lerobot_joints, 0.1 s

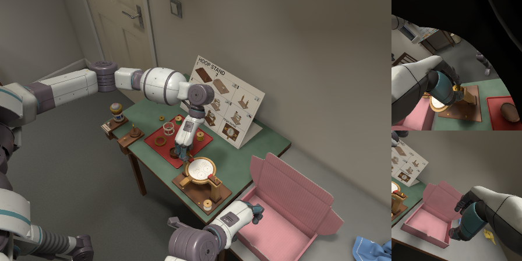R joints 69 78 -49 126 52 -48 34, 666 -325 323, 34 3 -94, 88 34 33, 56, tips 21 20 153, 30 96 155, 6 96 154. L joints 85 37 -68 90 108 -93 -83, 640 98 178, -1 -1 -100, 70 71 -1, 19, tips 25 -38 153, 33 -76 155, 9 -78 154. Torso joints 507. Base. Camera 430 -628 1164, 22 62 -75, 93 -36 -3
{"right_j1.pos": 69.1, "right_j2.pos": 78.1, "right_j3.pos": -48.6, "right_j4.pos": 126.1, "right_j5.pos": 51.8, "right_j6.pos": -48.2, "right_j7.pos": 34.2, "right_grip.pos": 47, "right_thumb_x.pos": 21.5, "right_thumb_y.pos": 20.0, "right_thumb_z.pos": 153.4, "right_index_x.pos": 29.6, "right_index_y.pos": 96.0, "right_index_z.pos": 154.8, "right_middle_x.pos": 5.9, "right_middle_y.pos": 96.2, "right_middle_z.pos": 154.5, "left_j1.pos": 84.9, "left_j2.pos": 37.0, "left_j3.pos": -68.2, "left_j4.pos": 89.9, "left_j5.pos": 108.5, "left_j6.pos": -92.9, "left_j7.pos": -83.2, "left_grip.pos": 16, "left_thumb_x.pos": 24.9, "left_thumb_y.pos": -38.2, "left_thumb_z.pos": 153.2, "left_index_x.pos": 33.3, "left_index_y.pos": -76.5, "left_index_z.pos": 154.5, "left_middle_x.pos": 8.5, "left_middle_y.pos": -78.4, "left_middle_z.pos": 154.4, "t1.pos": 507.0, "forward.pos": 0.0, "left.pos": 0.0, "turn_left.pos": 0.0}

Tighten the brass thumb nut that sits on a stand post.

{"right_j1.pos": 69.1, "right_j2.pos": 78.1, "right_j3.pos": -48.7, "right_j4.pos": 126.0, "right_j5.pos": 51.9, "right_j6.pos": -48.2, "right_j7.pos": 34.2, "right_grip.pos": 47, "right_thumb_x.pos": 21.5, "right_thumb_y.pos": 20.2, "right_thumb_z.pos": 153.4, "right_index_x.pos": 29.6, "right_index_y.pos": 96.2, "right_index_z.pos": 154.8, "right_middle_x.pos": 5.9, "right_middle_y.pos": 95.7, "right_middle_z.pos": 154.5, "left_j1.pos": 85.7, "left_j2.pos": 35.1, "left_j3.pos": -69.0, "left_j4.pos": 87.9, "left_j5.pos": 108.6, "left_j6.pos": -97.3, "left_j7.pos": -88.5, "left_grip.pos": 3, "left_thumb_x.pos": 22.9, "left_thumb_y.pos": -69.2, "left_thumb_z.pos": 141.1, "left_index_x.pos": 31.3, "left_index_y.pos": -62.5, "left_index_z.pos": 149.5, "left_middle_x.pos": 8.5, "left_middle_y.pos": -63.4, "left_middle_z.pos": 148.4, "t1.pos": 507.0, "forward.pos": 0.0, "left.pos": 0.0, "turn_left.pos": 0.0}
